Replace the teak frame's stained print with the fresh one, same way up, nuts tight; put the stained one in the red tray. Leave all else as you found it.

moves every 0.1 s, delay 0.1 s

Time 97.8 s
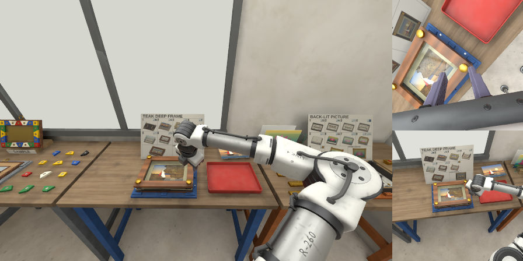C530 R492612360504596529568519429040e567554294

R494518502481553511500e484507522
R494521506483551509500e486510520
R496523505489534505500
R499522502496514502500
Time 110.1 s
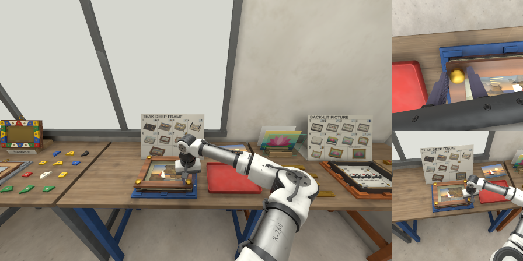C530 R489639360500600500400500497035e562578307

R500499500500563500500e500496500
R500500500500563500500
R500501500500563500500e498494501
R500501500500564500500
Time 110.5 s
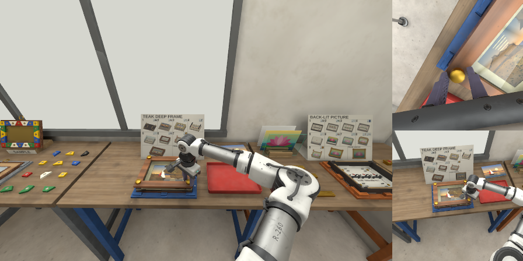C530 R489639360500600500444500583035e562577307

R500499500500564500500e498495501
R500499500500563500500
R500500500500563500500e500496500
R500501500500563501500e499494500
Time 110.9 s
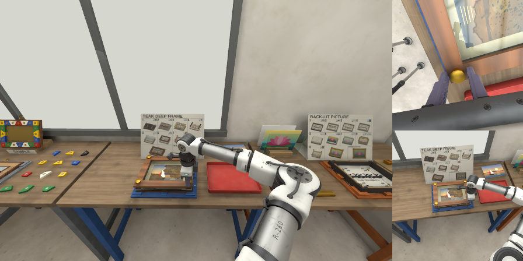C530 R489639360500600501530499596035e562575307

R500500500500563501500
R500500500499564500500e498495501
R500499500500564500500
R500500500500563500500e499493500
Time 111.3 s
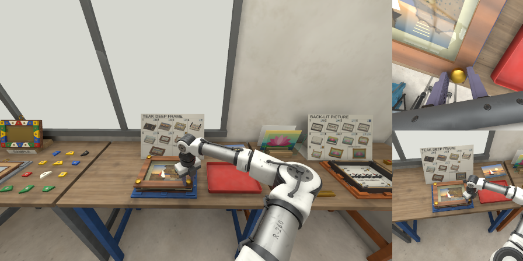C530 R489639360500600500589500546035e562573307

R500500500500563500500
R500500500500559500486e499493500
R500500500500538500500
R500500500500516501500
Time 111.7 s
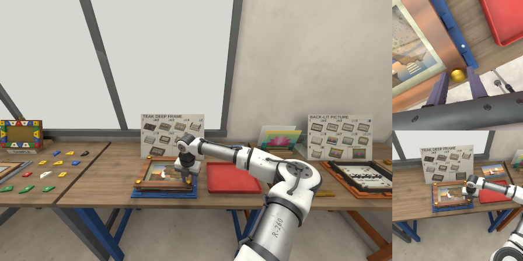C530 R489639360500600500592500462035e561571307

hold
R500500500500500500500
hold
R500500500500495500500
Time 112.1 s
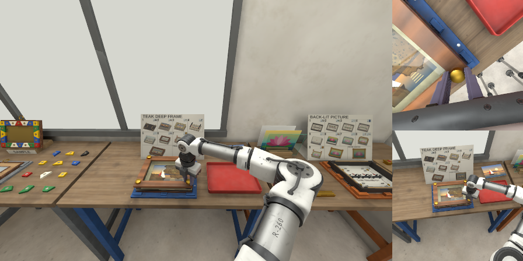C530 R489639360500600500586500449026e561570307

R500500500500475500500
R500500500500452500500e501505500
R499500500500440500500
R499500500500437500500e501505500
